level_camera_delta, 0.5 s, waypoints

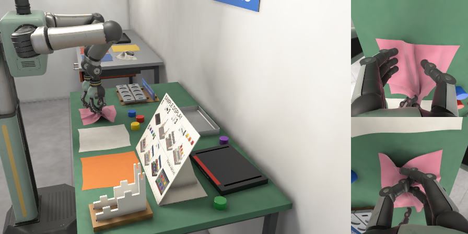R -416 742 1645, 0 100 0, -96 0 -29, 0, tips 0 1 142, 23 -9 141, 0 17 147, -23 -6 142. L -479 754 1775, 0 100 0, 96 0 29, 50, tips 0 35 145, 23 -33 147, 0 -33 147, -23 -33 147. Base. Camera 1617, 0 43 90, 100 -1 0

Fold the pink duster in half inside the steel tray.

Rt500515490i500501500m500485495r500500499 L499515499500500500501t500501500i500500500m500500500r500500500 B500500500
